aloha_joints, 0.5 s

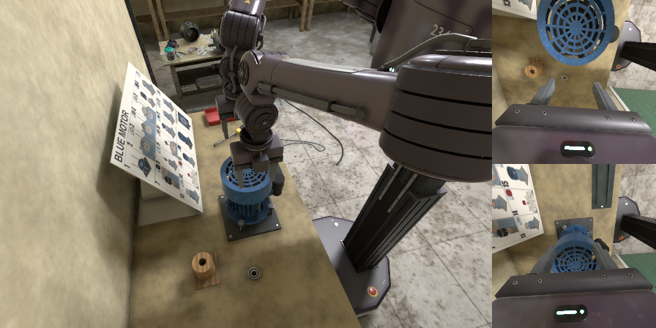R joints 112 38 -121 108 -68 11 68, 461 -170 314, 0 1 -100, -100 0 0, 70. L joints 106 13 -112 95 -71 14 82, 459 16 315, 0 0 -100, -100 0 0, 70. Torso joints 912. Base. Camera 564 397 821, -13 -65 -75, -97 24 -3
[1.846, 0.223, -1.953, 1.663, -1.232, 0.237, 1.426, 0.64, 1.961, 0.656, -2.118, 1.883, -1.185, 0.198, 1.180, 0.64, 0.912, 0.000, 0.000, 0.000]

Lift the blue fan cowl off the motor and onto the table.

[1.692, 0.148, -2.055, 1.544, -1.111, 0.129, 1.395, 0.64, 1.791, 0.596, -2.191, 1.789, -1.043, 0.071, 1.153, 0.64, 0.913, 0.000, 0.000, 0.000]
